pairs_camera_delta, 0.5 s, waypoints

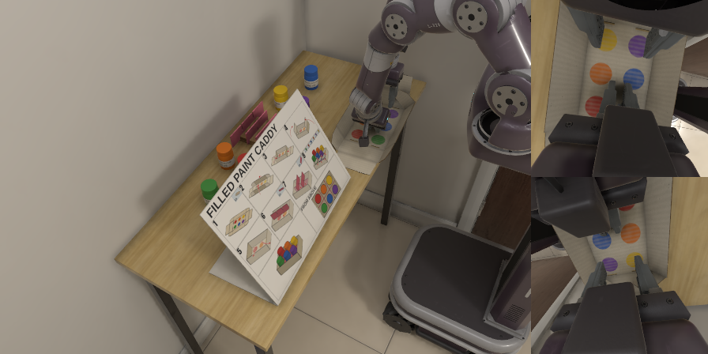R 345 -230 1353, 9 70 71, -86 -31 41, 52. L 324 -152 1350, 32 20 92, 87 32 -38, 16. Base. Camera 969, -10 -65 -75

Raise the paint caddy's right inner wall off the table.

R: position x=+6 y=+30 z=+38 rotation rx=-3.0 ry=-2.5 rz=+0.1 grip=+15 | L: position x=+3 y=+6 z=+5 rotation rx=-0.8 ry=+0.3 rz=-0.1 grip=-3 | base forward=+0 left=+0 turn_left=+0.0
